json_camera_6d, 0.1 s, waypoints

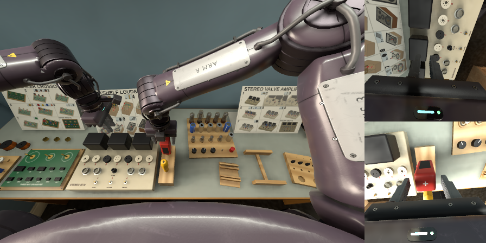R -76 85 525, 0 62 79, 100 1 -1, 66. L -301 22 511, 0 62 79, 0 79 -62, 18. Base. Head 0 52. Camera 1508, 0 -61 -79
{"right": {"position": [-0.076, 0.085, 0.525], "rotation": [0.015, -0.788, 0.616, 1.000, 0.014, -0.006], "gripper": 0.066}, "left": {"position": [-0.301, 0.022, 0.511], "rotation": [1.000, -0.001, 0.000, 0.000, 0.787, -0.617], "gripper": 0.018}, "base": [0.000, 0.000, 0.000], "head": [0.000, 0.906]}

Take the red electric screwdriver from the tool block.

{"right": {"position": [-0.077, 0.096, 0.540], "rotation": [-0.012, -0.786, 0.618, 1.000, -0.012, 0.005], "gripper": 0.066}, "left": {"position": [-0.302, 0.023, 0.511], "rotation": [1.000, -0.001, 0.007, 0.005, 0.789, -0.614], "gripper": 0.018}, "base": [0.000, 0.000, 0.000], "head": [-0.003, 0.905]}
